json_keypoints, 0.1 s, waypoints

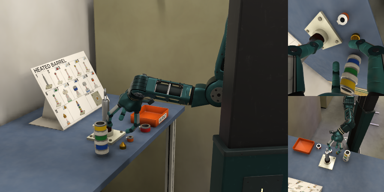R 314 369 92, 27 35 -90, -96 17 -22, 66, tips 0 -42 152, 35 20 152, -36 21 152. Base. Camera -1011 436 652, 94 -11 -32, -12 -99 0
{"arm": {"points": [282.0, 326.8, 199.5, 355.0, 361.8, 101.2, 272.7, 376.5, 82.6], "thumb": [0.0, -41.5, 152.4], "index": [35.3, 20.4, 152.5], "middle": [-35.7, 20.6, 152.4]}, "base": [0.0, 0.0, 0.000]}

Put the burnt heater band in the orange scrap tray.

{"arm": {"points": [324.8, 345.4, 177.6, 399.1, 378.1, 79.6, 318.2, 395.1, 60.7], "thumb": [0.0, -41.4, 152.4], "index": [35.2, 20.0, 152.4], "middle": [-36.0, 20.7, 152.4]}}
